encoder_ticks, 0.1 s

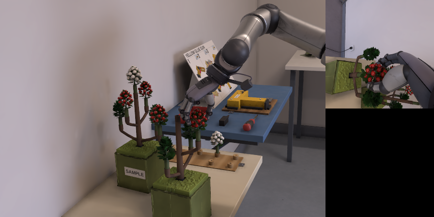R joints 115 24 76 113 -110 -66 58, 468 70 336, 14 -18 -97, 83 56 1, 40, tips 11 13 104, 21 66 105, 5 65 105, -9 36 47. Torso joints 820. Base. Camera 216 1068 705, 31 -90 -31, -95 -31 -6
3358,2318,2908,3334,800,1300,2713,40,11,13,104,21,66,105,5,65,105,-9,36,47,820,0,0,2048

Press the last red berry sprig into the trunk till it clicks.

3341,2310,2888,3335,774,1312,2732,25,17,56,87,18,41,98,5,43,98,-9,36,47,820,0,0,2048
